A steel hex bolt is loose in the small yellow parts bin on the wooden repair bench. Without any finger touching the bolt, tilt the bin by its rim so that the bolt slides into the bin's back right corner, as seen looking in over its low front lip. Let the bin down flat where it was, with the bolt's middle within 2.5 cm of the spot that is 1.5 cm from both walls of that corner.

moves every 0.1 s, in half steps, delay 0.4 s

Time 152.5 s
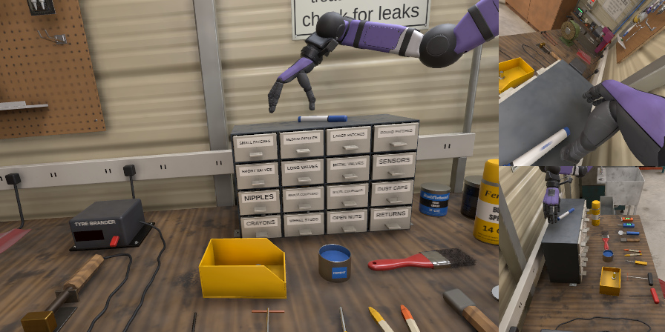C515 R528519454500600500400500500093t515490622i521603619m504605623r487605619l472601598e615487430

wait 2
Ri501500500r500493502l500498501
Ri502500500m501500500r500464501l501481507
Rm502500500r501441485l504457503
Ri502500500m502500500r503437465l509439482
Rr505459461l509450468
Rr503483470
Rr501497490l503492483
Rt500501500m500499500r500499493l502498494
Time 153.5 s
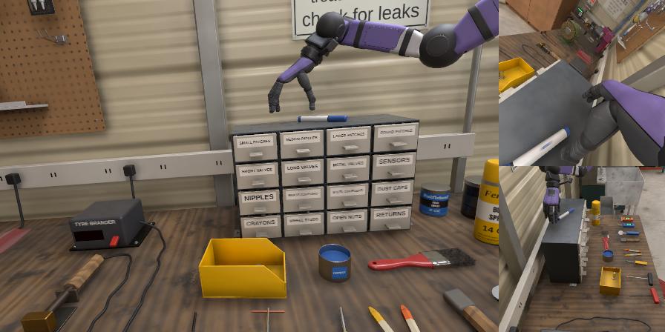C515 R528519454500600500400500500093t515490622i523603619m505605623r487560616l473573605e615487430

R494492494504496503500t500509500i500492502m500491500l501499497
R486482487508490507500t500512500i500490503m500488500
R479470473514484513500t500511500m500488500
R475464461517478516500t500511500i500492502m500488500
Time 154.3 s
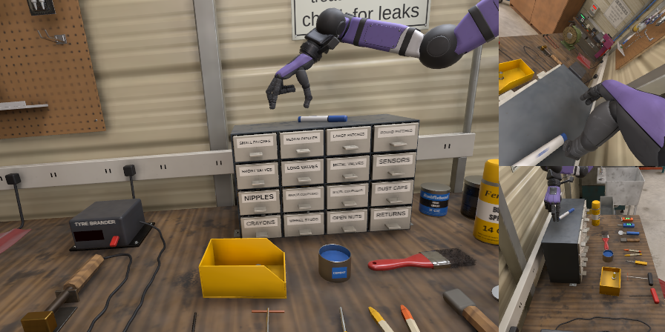C515 R525515451495600505400496494079t515501622i524595622m506594623r491532578l481532571e614488429

R475484432522472516500t500505500i500489500m500495500
R474492430522472516500t500505500i500495500m500494500
R475498427522472516500t500507500i500496500
R478506421524472515500t500508500
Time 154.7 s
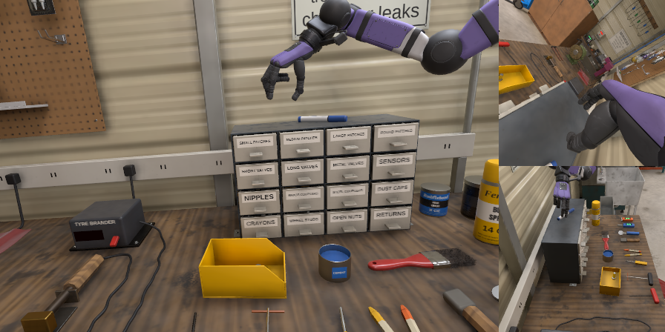C515 R518508439480596520406486470051t515513622i524580623m506578623r491532578l481532571e612493421

R478514416523470513500t500501499i499496500m500497499l501500500
R479522414523470513500t501513496i499491498m500492497r500499496l501499497
R481532413523470513500t500504499i500498500m500498499r500500499l501500500
R485542408524470512500t501512498i500496499m500496499r500499497l501500498
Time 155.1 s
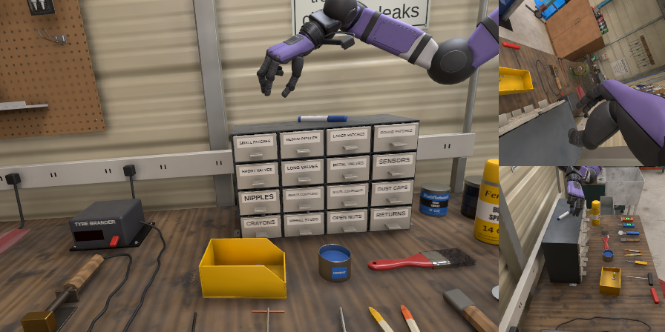C515 R513506425464589529416483449036t515520622i524572623m506571623r491532578l481532571e613500412

R489554411525472509500t499495502i500505501m500504502r500500501l500501502
R492566412526472507500t499496501m500504501r500500501
R495576414525472505500
R498584420525472505500
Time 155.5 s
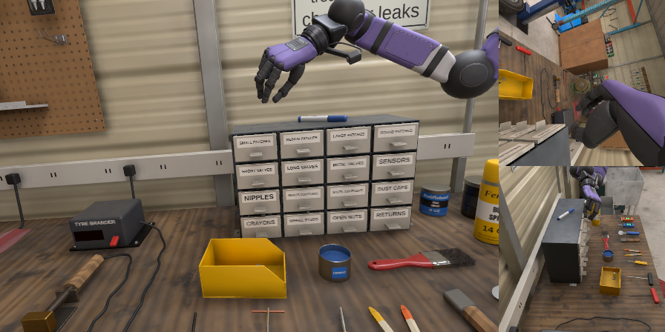C515 R508511407450579534431486429022t516529620i523566622m506566621r491531577l482532569e616508401

R505590427524474503500
R508594434523476501500
R508596439523478501500
R513600443525478500500
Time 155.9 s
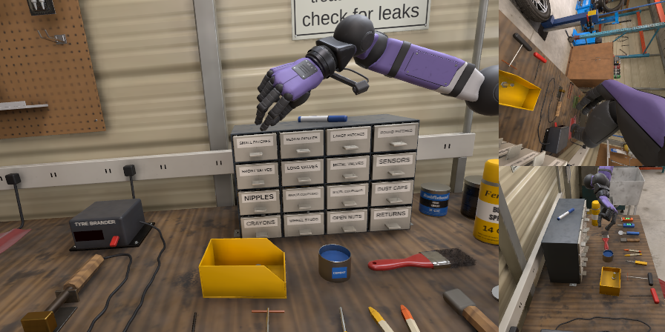C515 R506525389439571536447497415029t515525621i523570623m506570623r491531578l481532570e622516390

R515592451522480499500
R513576464518482500500
R509556475512486501500
R508542480509492500500
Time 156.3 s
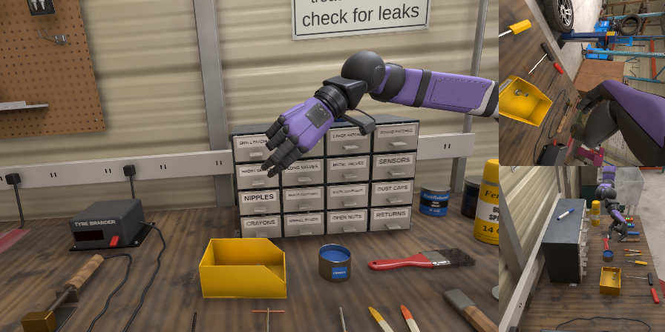C515 R508544375432564536462512408030t515525621i523570623m506570622r491531578l481532570e629521382

R505526488504496500500
hold
R501502502500498500500
hold
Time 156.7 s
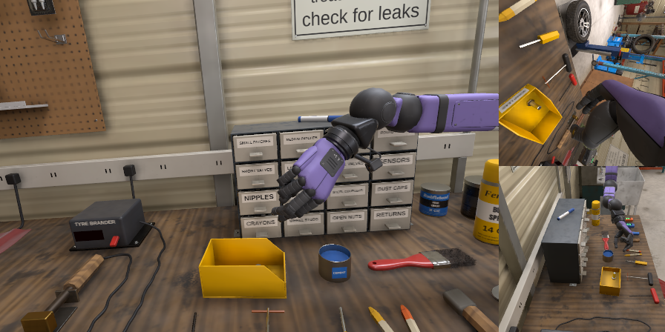C515 R510559368428560535473523407030t515525621i523570623m506570622r491531578l481532570e632523379

hold
hold
R499504498
R499518498e499518498
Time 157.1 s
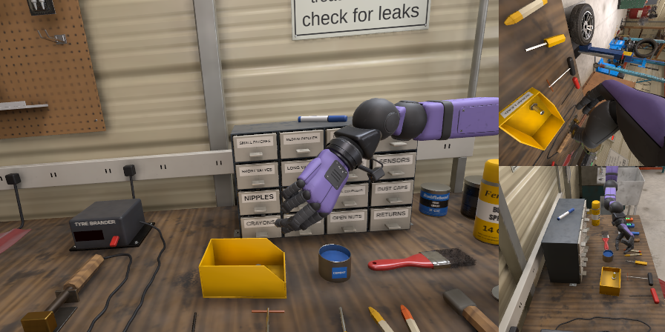C515 R511561367427559535474524406030t515525621i523570623m506570622r491531578l481532570e633523379

R500536500e500536500
R501550502e500546500
R500552500e502544499
R500548500e502544499
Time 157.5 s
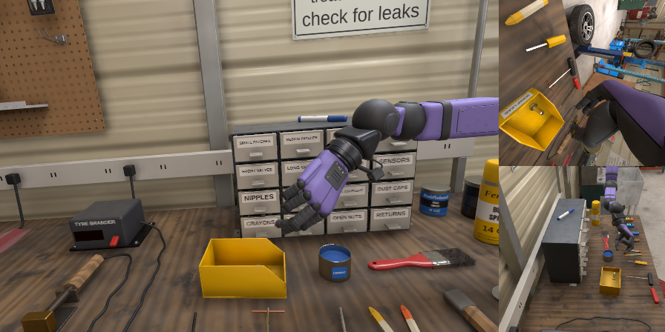C515 R510563367427559535474524406030t515525621i523570623m506570622r491531578l481532570e633524379

R500544500e500544500
R500540500e500544500
R500534500e500544500
R500518500e500530500
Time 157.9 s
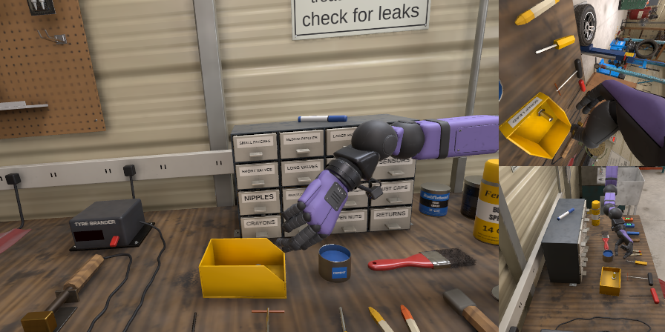C515 R510573367427559535474524406030t515525621i523570623m506570622r491531578l481532570e633533379

hold
hold
hold
hold
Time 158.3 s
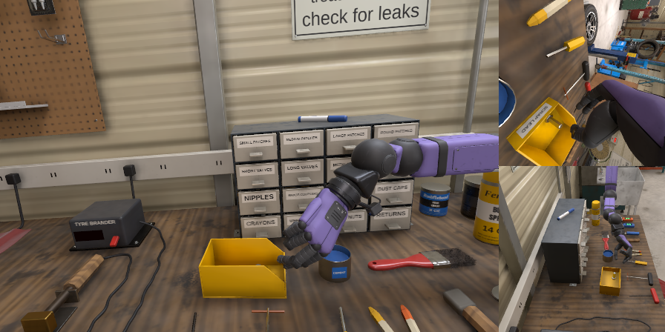C515 R511580367428559535474524406030t515525621i523570623m506570622r491531578l481532570e633540379

R491514500t500502501i500497500m500498501
R481528499t500504501i500494500m500496501
R471542497m500496500
R470550498t500505500i500494500m500494500
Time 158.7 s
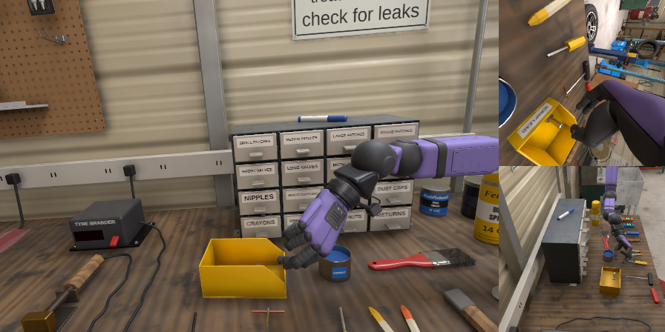C515 R510580367427559535474524406030t515525621i523570623m506570622r491531578l481532570e632542379

R477548499t500506500i500494499m500494500
R487538500i500495499
R493528499t500505500i500496499m500494500
R496518500t500505500m500494500
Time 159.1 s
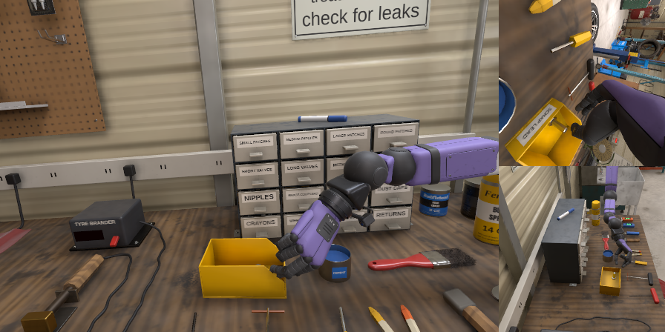C515 R505588366428559535474524406021t515529622i523564623m506566623r491531578l481532570e627539379

Rt500505500i500504501m500494500
R500502500502498499500t500505500m500494500
Rt500505500m500498500
R500500500500500500500t500505499m500500499
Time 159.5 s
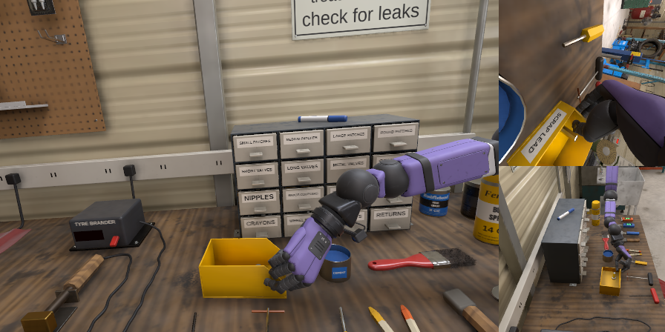C515 R503594366427559535474524406008t515535622i523559622m506558623r491531578l481532570e624537379

Rt501507496i500496499m500495497r500500499l501500500
Rt502519490i499489497m499487493r500499496l501499497
Rt504529483i498483495m499481490l502499496
Rt505530482i498485495m498480489r500499496
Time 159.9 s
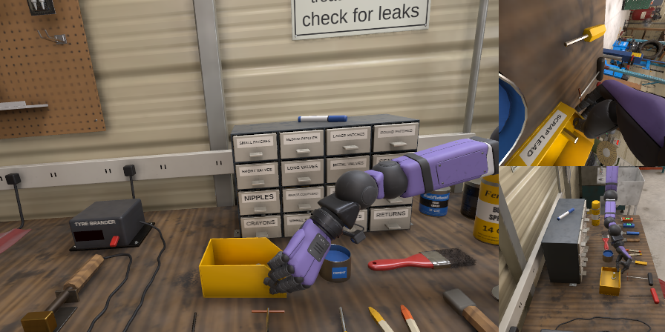C515 R503594366427559535475525406005t515540623i523563623m506556624r491531578l481532570e624537379

Rr500499496l502500496
Rt504529483r500499496l502500496
Rr500499496
Rt502529483r500499496l501499496
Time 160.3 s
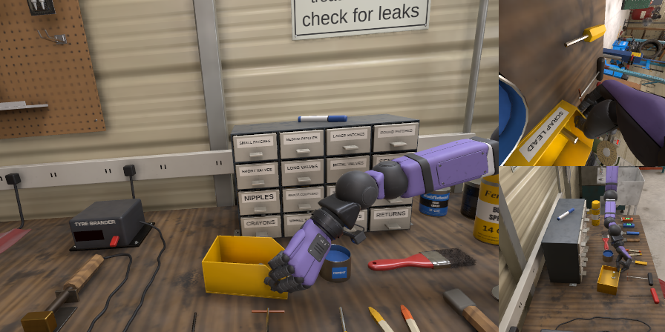C515 R503594366427559535475524406000t516543621i523557622m505553622r492531575l483531567e624537379

hold
Ri497486495r500499496l500499496
Rr500499496
hold
Rt502528483r500500496l500501499
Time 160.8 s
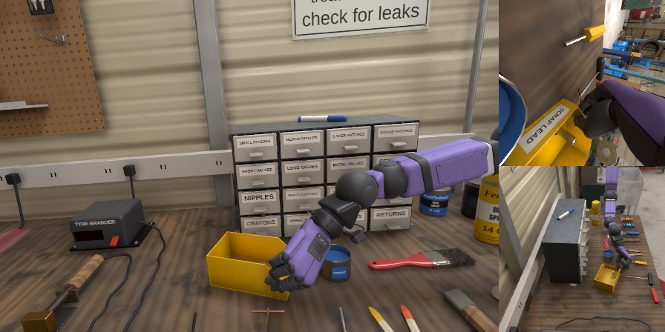C515 R503594366427559535475524406000t517543621i524557622m507553623r492529570l484530560e624537379

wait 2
R499496503498500496500
R497488504494500494500r500500497l501500500
R493472508485500490500
R489458513479500486500
R485450519475500484500
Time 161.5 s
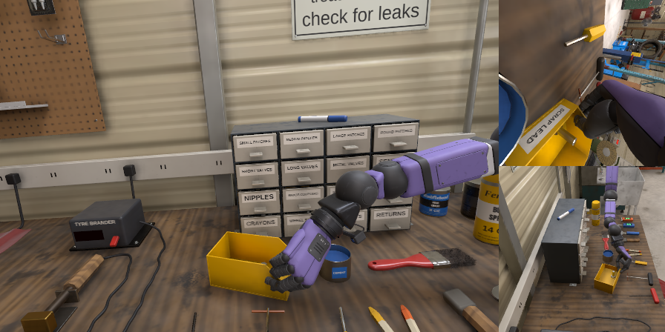C515 R503594366428560534475524406000t517543621i523557622m507553623r492528565l483531557e624537379

R486450521475500482500
R486456521477500483500
R485464519481500485500t501527484
R488472516483500489500
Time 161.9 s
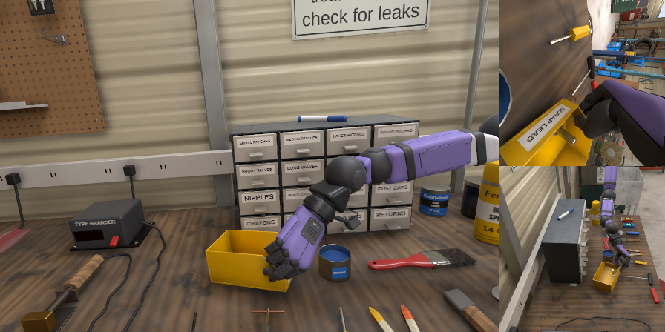C515 R502587368434570526477514404000t517543621i523557622m507553623r492528564l483531556e618532384

R491476514485500490500
R495482512489500492500
R493486508493500495500
R497492504495500496500
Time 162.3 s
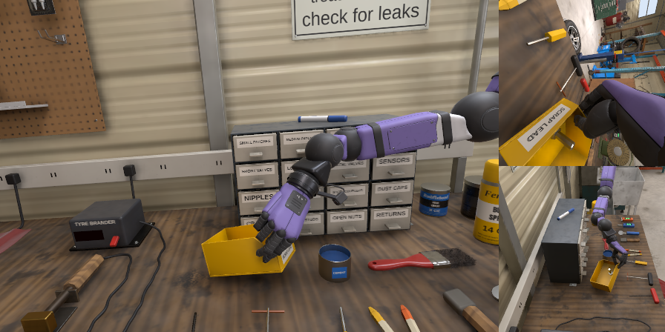C515 R499580372442580515478502403000t517543621i523557622m507553623r492528564l483531556e608523390

hold
hold
hold
hold
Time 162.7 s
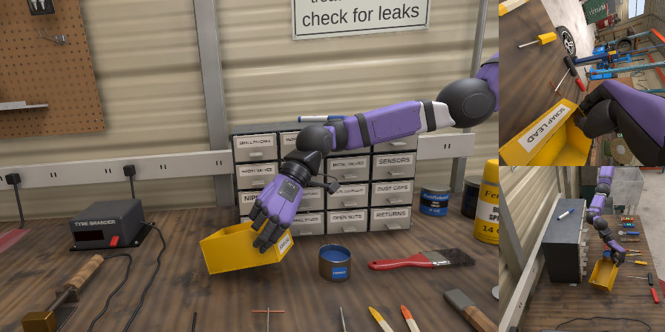C515 R498577373445583510478497403000t516543621i523557622m507553623r492528564l483531556e604517394

R503510494505500504500
R509520486512500510500
R516534478519500515500t501527485
R515540476525500516500
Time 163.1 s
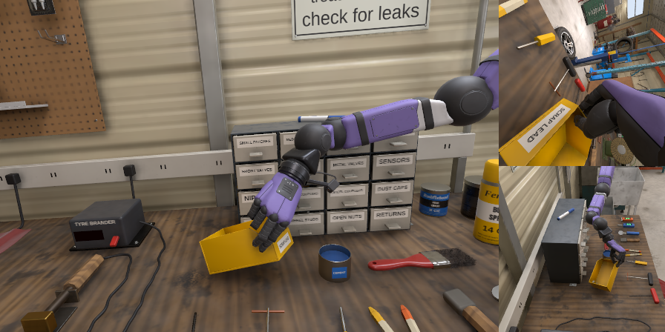C515 R498577373446583510478497403000t516543621i523557622m507553623r492528564l483531556e604517394

R516544478525500518500
R514544479525500518500
R512542484523500517500
R509536486522500516500
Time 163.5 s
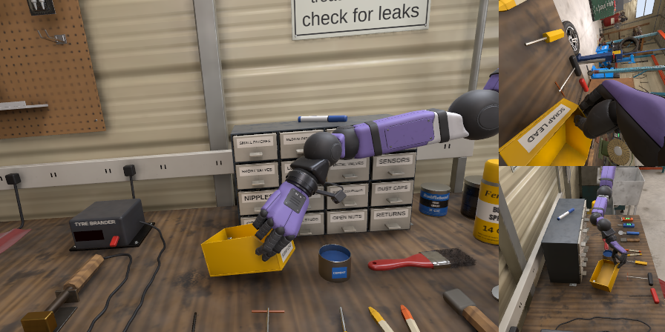C515 R500583370439577520478507403000t516543621i523557622m507553623r492528564l483531556e612527388

R505528493516502512500
R505520493512502510500
R503512496507500505500t500526485
R501508497504500503500
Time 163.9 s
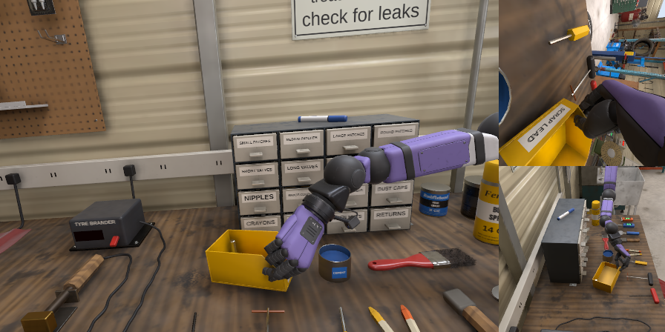C515 R502591367430565531476520405000t516543621i523557622m507553623r492528564l483531556e621535381

R500502500503500501500
hold
hold
hold
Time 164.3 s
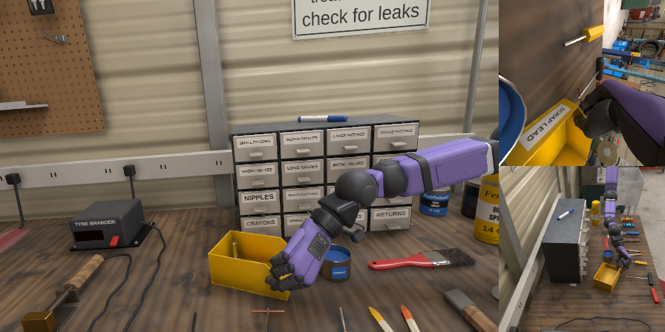C515 R503594367428559535475524406000t516543621i523557622m507553623r492528564l483531556e624537379

R500498500502494499500
R500498500503488501500
R499496503504480500500
R499496503506474499500
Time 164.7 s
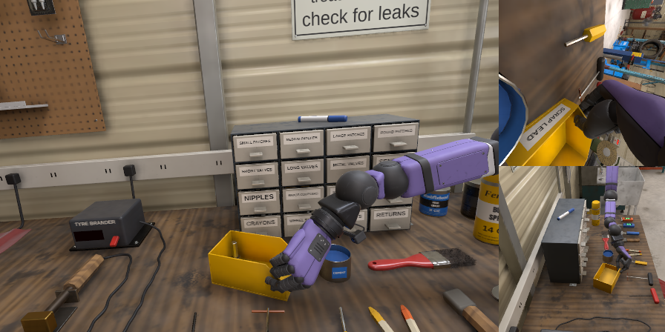C515 R503594366428559535475525406000t516543621i523557622m507553622r492528564l483531556e624537378

R497496504508468498500
R498498501509466500500
R498500501509468500500t499526486i498484494m498484490
R498500501509472500500
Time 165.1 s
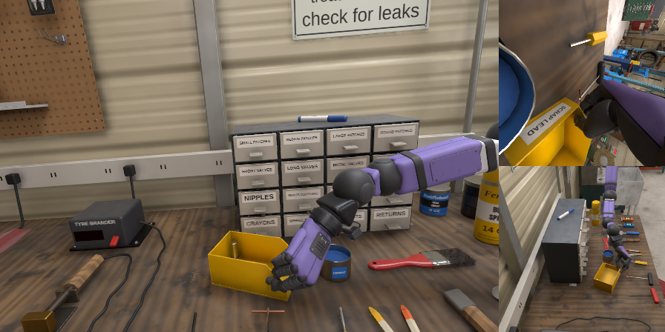C515 R503594366424558527487528405000t517543621i523558622m507552622r492528564l483531556e621535381

R498502501506476499500
R499504503504482500500
Rt498527485i497486495m499486492
hold
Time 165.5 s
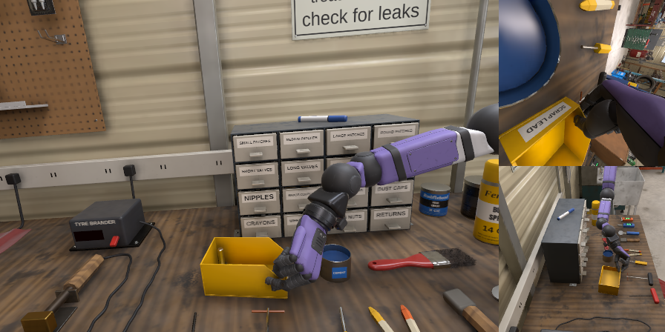C515 R503594366419557513509534406000t517542621i524558622m506551622r492528564l483531556e614529386

R500500500502500499500
R500500500
hold
hold
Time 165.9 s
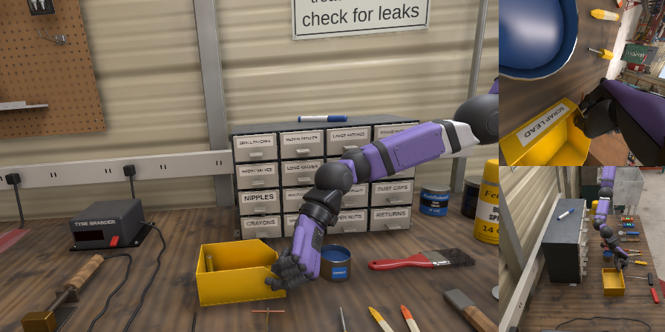C515 R503594366418557507516535408000t517542621i523557622m507551622r492528564l483531556e611526388

R500500500498506501500
R500498500497512499500
R501498497496516500500
R499500498496518500500
R500502500496516500500
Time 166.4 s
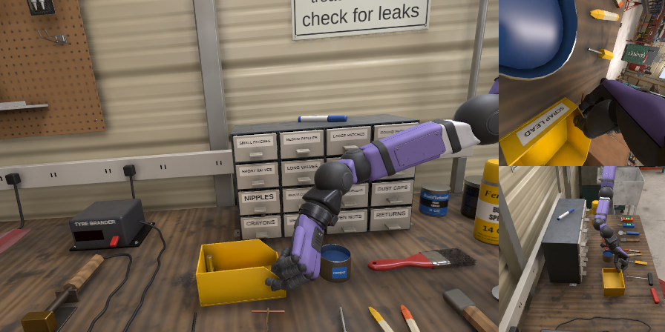C515 R503594366418557508516535408000t517542621i523557622m507551622r492528564l483531556e612527387

R498502501498512501500
hold
R502500499500502500500
hold
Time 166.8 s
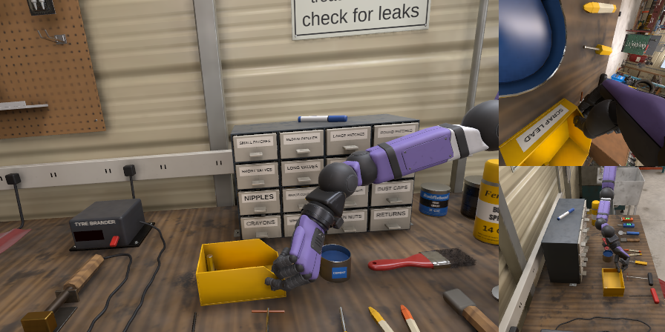C515 R503594366420558515505532406000t516542621i523556622m507552622r492528564l483531556e615530385

hold
Rt498522489i498490496m498489494
Rt499508497i499497499m499496498r500500499
R500498500t500499500i500501500m500501500r500500499l500500499
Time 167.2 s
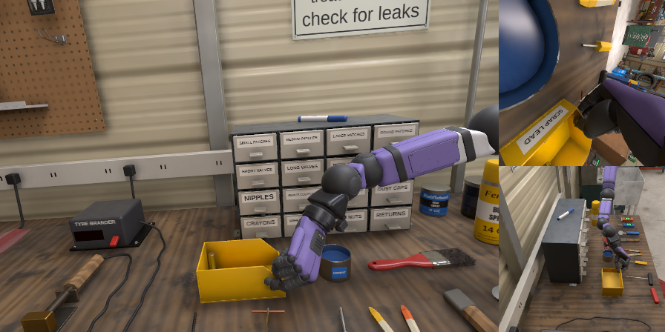C515 R503594366420558518502532405000t516541622i523556621m507552622r492528564l483531556e617531384

R500496500t500498500i500502501m500502500r499500500l499500500
R500488500t500497500i500503501m500503500r499500500l500500501
R501478502t499496499i500504500m500504499r500500501l500500501
R504464503t499487500i501513501m500514500r500500504l501500505
R509450504t499480500i501520500m500520500r500502509l500500509
R520434508i501516500m499519501l500500506
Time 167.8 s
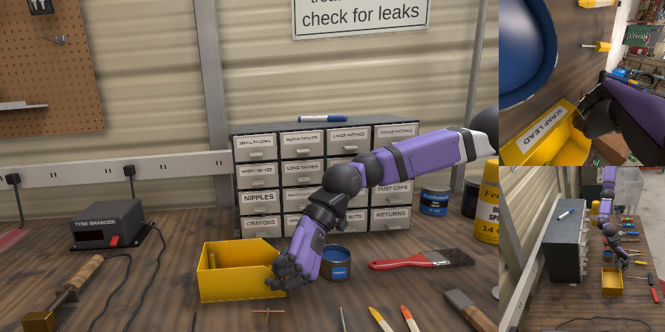C515 R503593366420558518502532405003t517539622i523559622m507554622r492528564l482531556e617532384

R530428514t499489500i500507499r500501504l499501508
R533442514i500501500r500502505l500501506
R524460512r500501503l500501503
R514480506r499501503l500501502
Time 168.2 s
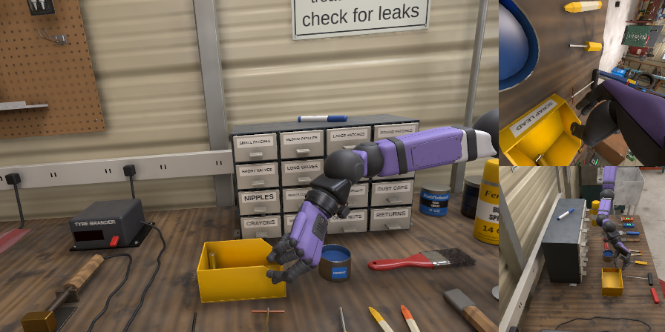C515 R505583367420558518502532405038t516522622i524576623m507573623r492530572l483531563e620534385

Rr499500502l500501502
hold
hold
Rl500500502
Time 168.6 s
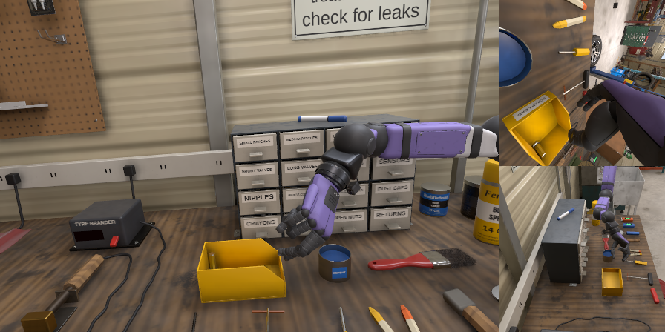C515 R510574370420558518501532405045t515517622i524577623m506577623r492531576l482532567e624536386

hold
hold
hold
hold
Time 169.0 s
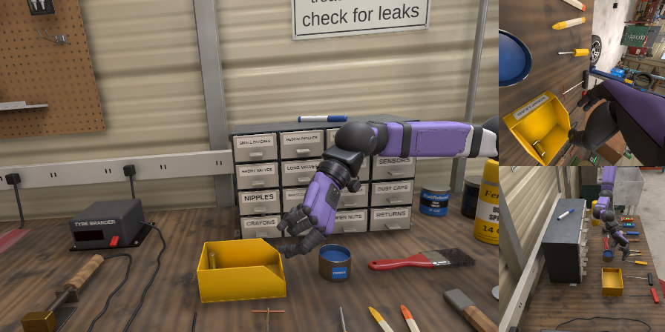C515 R510574369420558518502532405045t515517622i524577623m506577623r491531578l482532569e624536386

hold
hold
hold
hold
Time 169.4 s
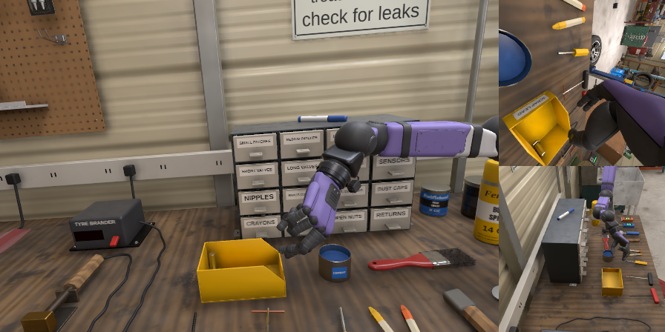C515 R510574369420558518502532405045t515517622i524577623m506577623r491531579l482532570e624536386

done
